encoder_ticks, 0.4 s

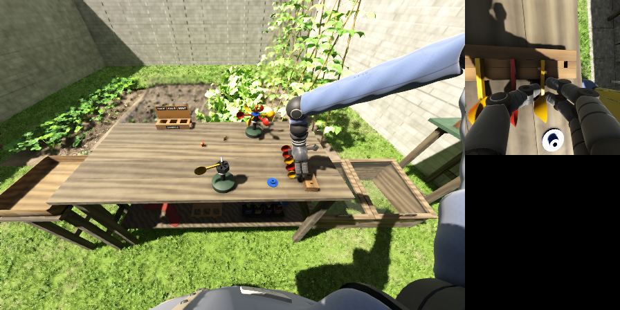R joints 115 40 -139 111 -71 13 -18, 640 -386 870, -22 -22 -95, -97 18 18, 6, tips 0 -15 177, 15 15 178, -15 13 178. Torso joints 689. Base. Camera 139 -11 1508, 72 -3 -70, -5 -100 0
3360,2499,465,3310,1238,2192,1838,6,0,-15,177,15,15,178,-15,13,178,689,0,0,2048

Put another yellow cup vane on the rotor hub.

3360,2499,465,3310,1238,2192,1838,0,0,-11,176,15,10,178,-15,10,177,689,0,0,2048
